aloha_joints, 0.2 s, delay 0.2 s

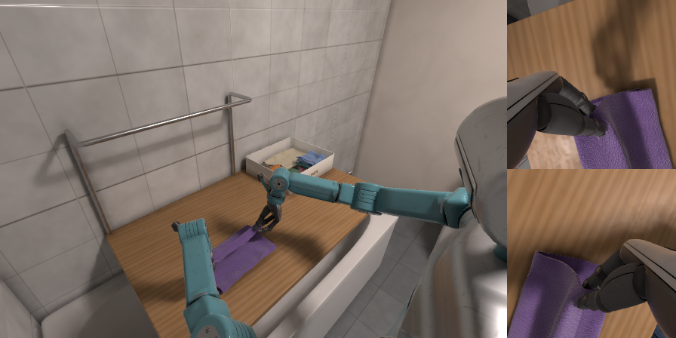R joints 68 14 -50 56 56 -88 144, 634 -117 83, 32 67 -67, -29 -60 -75, 0, tips 13 37 126, 21 49 125, 4 50 126. L joints 71 13 -55 52 60 -85 145, 639 106 83, 32 -67 -67, 29 -60 75, 0, tips 14 -42 126, 22 -55 126, 4 -51 127. Torso joints 307. Base. Camera 159 397 762, 60 -62 -51, -72 -69 -1
[1.238, 0.232, -0.968, 0.914, 1.039, -1.485, 2.530, 0.00, 0.014, -0.042, 0.126, 0.022, -0.055, 0.126, 0.004, -0.051, 0.127, 1.188, 0.252, -0.881, 0.974, 0.973, -1.531, 2.519, 0.00, 0.013, 0.037, 0.126, 0.021, 0.049, 0.125, 0.004, 0.050, 0.126, 0.307, 0.000, 0.000, 0.000]

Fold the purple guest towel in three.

[1.236, 0.232, -0.971, 0.917, 1.038, -1.489, 2.528, 0.00, 0.016, -0.059, 0.120, 0.021, -0.044, 0.122, 0.005, -0.044, 0.124, 1.181, 0.255, -0.882, 0.982, 0.974, -1.531, 2.513, 0.00, 0.017, 0.056, 0.119, 0.020, 0.040, 0.121, 0.005, 0.045, 0.123, 0.307, 0.000, 0.000, 0.000]
